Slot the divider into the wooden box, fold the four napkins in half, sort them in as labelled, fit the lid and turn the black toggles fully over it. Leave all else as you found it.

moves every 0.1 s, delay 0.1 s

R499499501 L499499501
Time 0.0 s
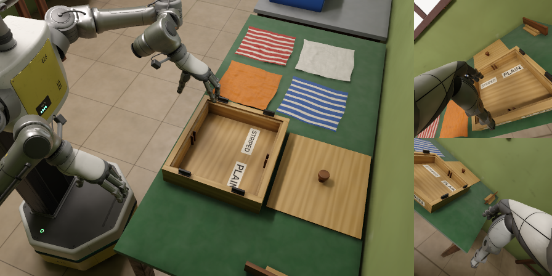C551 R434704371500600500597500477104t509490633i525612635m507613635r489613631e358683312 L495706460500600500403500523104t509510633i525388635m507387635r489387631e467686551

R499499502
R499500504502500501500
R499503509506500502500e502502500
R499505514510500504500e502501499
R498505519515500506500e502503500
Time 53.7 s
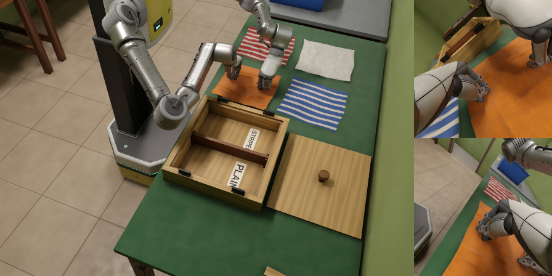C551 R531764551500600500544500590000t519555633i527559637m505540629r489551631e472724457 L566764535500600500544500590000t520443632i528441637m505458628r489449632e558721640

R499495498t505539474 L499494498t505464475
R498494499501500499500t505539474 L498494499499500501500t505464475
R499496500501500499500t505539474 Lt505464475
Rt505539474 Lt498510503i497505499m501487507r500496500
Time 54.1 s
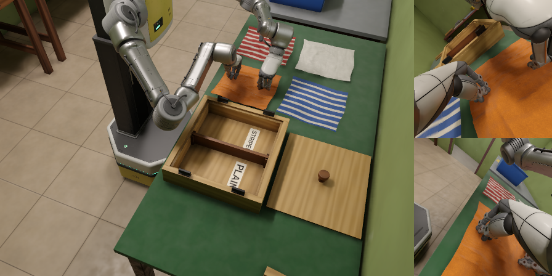C551 R530763551501600501544499590000t519555633i527560637m505540629r489551631e471723456 L566763533499600499544502590000t520443632i528440637m505458628r489449632e558720640

Rt505539474 Lt498512502i498504499
Rt498490501i498496499m501514506r500504500 Lt498511501i498504499
Lt499504499i499504499
Ri499496499m501512505 Lt502492496i498509497m500498501r500499500
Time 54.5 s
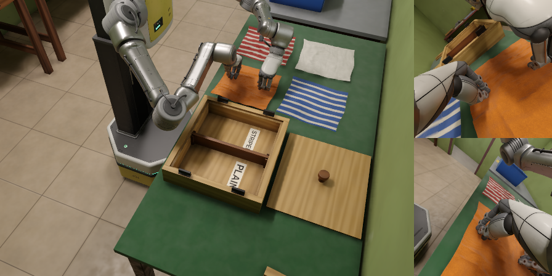C551 R531763551501600502544498590000t519551633i526559637m506546632r489553631e471723456 L566763534499600499544502590000t518451633i527442637m506451633r489445631e558720640

Rt501507496i498491497m500504501 Lt500499499i499505498m500496502
Rt502508496m500504502r500501500 Lt500502500i499502499m500494502r500499500
Rt499493501i501506501m501517505r500513502 Lt497516503i500490502m501482505r499487502
Rt494466503i503528503m501538506r500530503 Lt494537503i502471503m501463506r500470502
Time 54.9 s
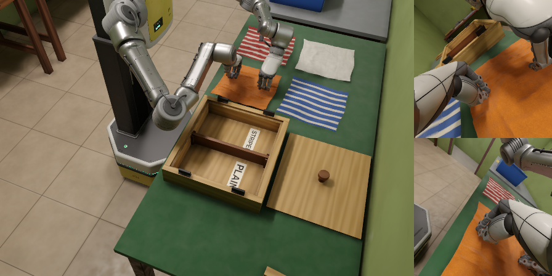C551 R531763551501600502544498590000t519550632i526558637m506549632r489556631e471723456 L566763534499600499544502590000t519451632i527442637m506449632r489444632e558720640

R499499500t492452501i502541501m500549503r500540500 Lt492546501i501459500m500456502r500460500
Rt494460499i499529499m500533499 Lt495534498i499471498m499471498
Rt497480498i497518497m500516498r500515497 Lt498516498i497484497m500484498r500484498
Ri497507498m500505499r500506499 Lm500494499
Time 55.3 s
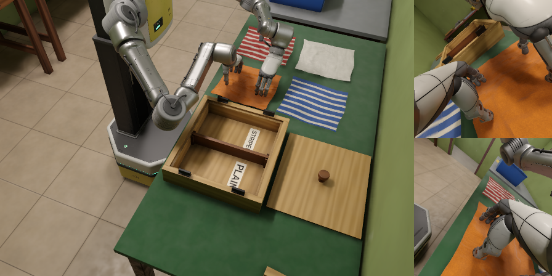C551 R531763551501600502544498590077t511503634i527596638m506598636r489597632e470723456 L566763534499600499544502590079t511498634i527402637m506403636r489403632e558720640

Rr500503499 Lr500497499
Ri499501499
Ri500500499 Li500500499
Rt500501500i500499499 Lt500499501i499501499
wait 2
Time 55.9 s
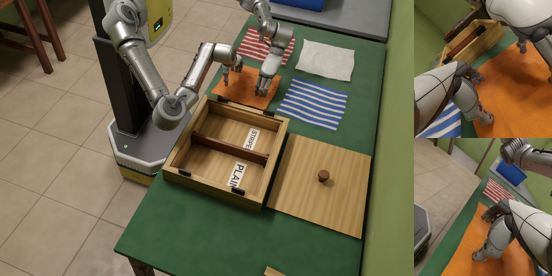C551 R531763551501600502544498590084t510501633i525601635m506601636r489601631e470723456 L566763534499600499544502590084t510500633i525399636m506399636r489399631e558720640

hold
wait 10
R499501501 L500500501
R499502501 L500501501
R499503501 L499502501
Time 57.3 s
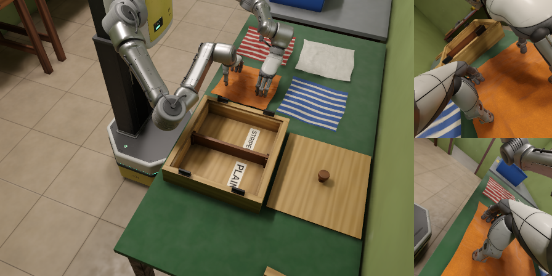C551 R531763551501600502544498590083t511501633i525600635m506601636r489601631e470723456 L566763534499600499544502590083t511499634i524400635m506399636r489399631e558720640

R499502500 L499503500
R499502500 L499502500
R500502500 L499502501
L499501501
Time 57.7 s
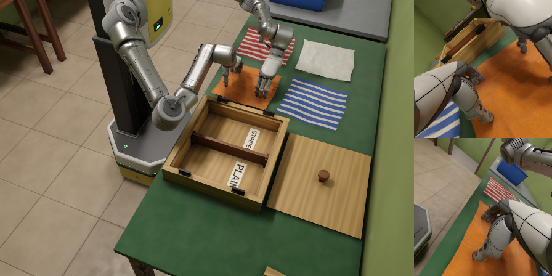C551 R530764551501600502544498590083t511501633i525600635m506601636r489601631e470724456 L566764534499600499544502590083t511499634i524400635m506399636r489399631e558721639

R499500501
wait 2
Rt501504500i500497500m500499499r500498500 Li500502500m500501500r500502500
Rt500503500i500499500m500500499r500496500 Lt501497500i500504500m500504500r500504500
Rt501511501i499494501m500497500r500493500
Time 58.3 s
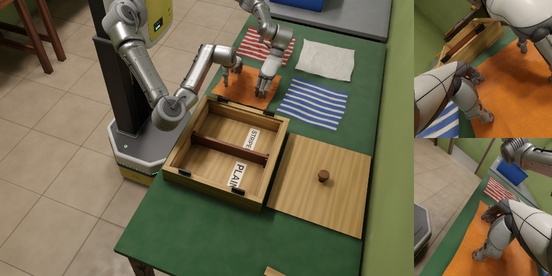C551 R530765551501600502544498590080t511503633i525599635m506600635r489600631e470724456 L566765534499600499544502590082t511499634i524401635m506400636r489400631e558721640

Rt500501500i500498500m500498500r500498500 Lt501497500
Rm500497500 Lt500493500i500505500m500502499
Rm500498500 Lt500501500i501500500m500501500
Rt500499500 Lt500501500i500499500
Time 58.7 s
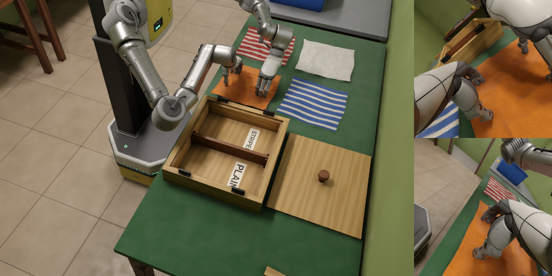C551 R530765551501600502544498590075t511505634i525596635m506598635r489597631e470724456 L566765534499600499544502590071t512492634i524406635m506404635r489402631e558721640

Lm500499500
Li500499500
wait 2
Rt501504500i500496500m500496500r500496500 Lt500498500i500504500m500504500r500504500
Rt500507500m500498500r500494500 Lt501497500
Rt501519499i499490500m500495500r500494500
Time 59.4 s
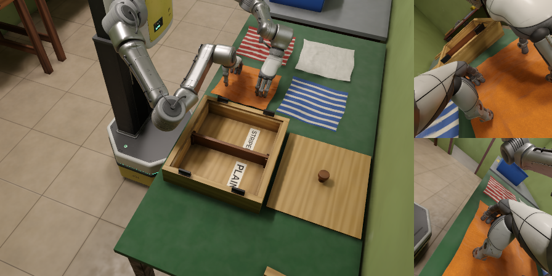C551 R530765551501600502544498590071t511507634i525594635m506595635r489595631e470724456 L566765534499600499544502590072t511494634i525406635m506405635r489405631e558721640

Rt500502500i500499500m500500501r500499500 Lt500496500i500502500
Rt499496500m500499500r500502500 Lt500487500i500508500m500504500r500501500
Rt499491500 Lt500499500i500499500m501500500
Rt499494500 Li500497500m500499500
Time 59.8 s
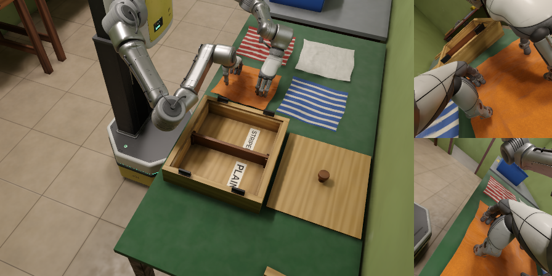C551 R530765551501600502544498590065t512511634i525592635m506593635r489593631e470724456 L566765534499600499544502590059t513486634i525412635m506409635r489406631e558721640

Lt499506499
Rt500500501
Lt500501500
hold
hold
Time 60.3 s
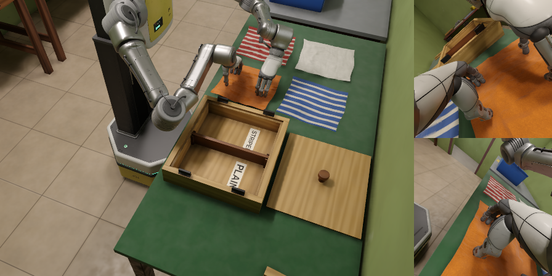C551 R530765551501600501544498590068t512508634i525592635m506593635r489593631e470724456 L566765534499600499544502590068t512491634i525407635m506407635r489407631e558721640

hold
Rt500500499
R500501500 L499500500
Rt500501499
hold
R499500501t500501500
hold
Rt501504500i500498500m500498500r500498500 Lt500499500i500502500m500502500r500502500
Rt500507500i500497500m500499500r500495500 Li500501500m501500500r500504500
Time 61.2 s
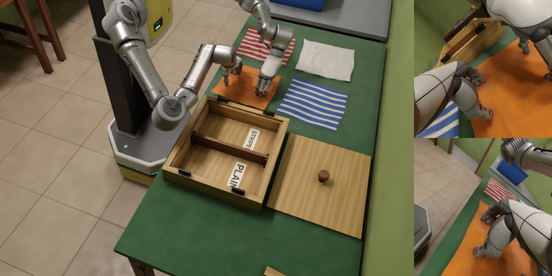C551 R531765551501600501544498590068t512508633i525592635m506593635r489593631e470724456 L566765533499600499544501590068t512491634i525407635m506407635r489407631e558721639

Rt501520499i499490500m500495500r500494500 Lt501482499i499510500m500505500r500505500
Rt502532496i499483499m500491499r500495500 Lt503464494i499519498m500510499r500504500
Rt502528495i499485498m500491499r500495500 Lt504456488i499524496m500515497r500504500
Rt500514497m500491499r500493500 Lt502472491i499519496m500515498r500507500
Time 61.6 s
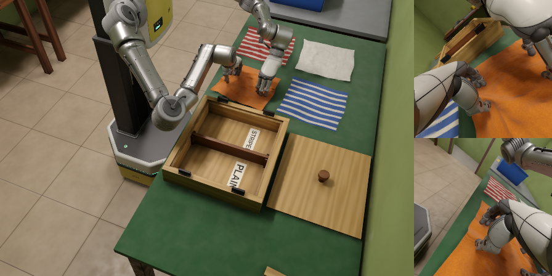C551 R530765551501600501544498590035t515531632i524578635m506585634r489587631e470724456 L566765533499600499544501590030t516466631i524423634m506415635r489412631e558721639

Rt499501501i500496500m500493500r500491500 Lt495525505i501487502m500496501r500501500
Rt498495503r500491500 Lt492541508i501476503m500488502r500495500
Rt498494502i501500501r500493500
Rt499496501m500498500r500494500 Lt498514501
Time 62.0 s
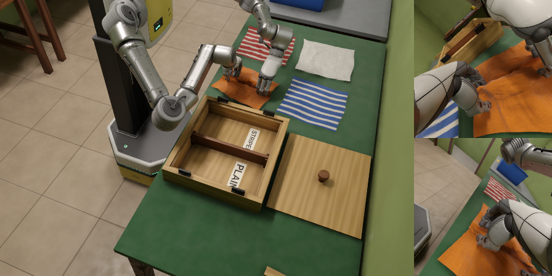C551 R531765551501600502544498590024t516535632i524573634m506577634r489576631e470724456 L566765533499600499544502590051t513481634i525414635m507414635r489412631e558721639

Rt499497501m500498501r500496500 Lt499504500i500499500
Rt499497501m500499501 Lt500499500i500501500
Rr500498500
Rm500499500
Rt499496501i500501501m501500500r500500501 Lt501496500i500503500m500503500r500503500
Rt498492501i500505501m500504500r500506501 Lt500495500m500501500r500506500
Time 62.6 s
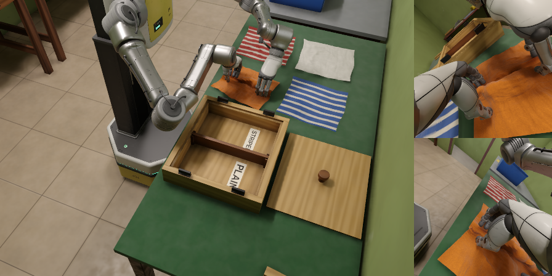C551 R531765551501600502544498590026t516532633i525573635m506575635r489570631e470724456 L566765534499600499544502590061t512488634i525410635m507411635r489410631e558721639

Rt498487501i500510500m500508500r500513500 Lt501482499i500509500m500504500
Rt498485501i500511500m500509500r500512500 Lt502470495i499516498m500508499r500504500
Rt498486500i500508500r500509499 Lt502472494i499516498m500510499r500504500
Rt498488500i500503500 L499499500t498511502i501496501m500500501r500501500
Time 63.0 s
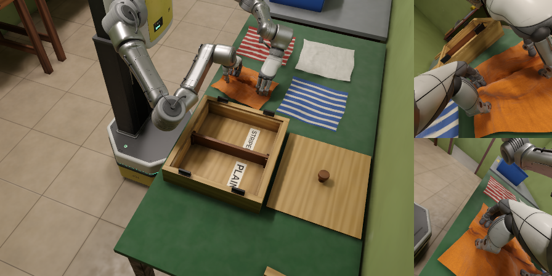C551 R531765551501600502544498590042t514524634i525583635m506583635r489582632e470724456 L566765534499600499544502590036t515471633i524421635m506417635r489416631e558721639

Rt498490500 Lt496524504i501487502m500494501r500496500
Rt499492500r500501500
Rt499493500 Li500495500r500497500
Lt499505500
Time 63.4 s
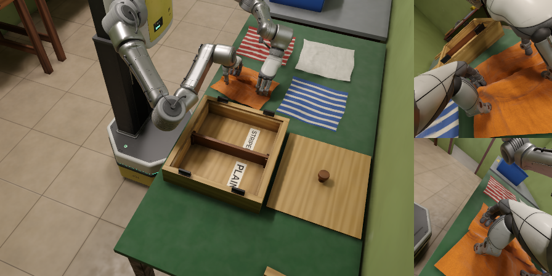C551 R530765551501600501544498590054t513515634i525586635m507585635r489586631e470724456 L566765533499600499544502590049t513481634i525415636m507415635r489414631e558721639

R499499500t499496501
hold
Rt500499500 Lt500503500
hold
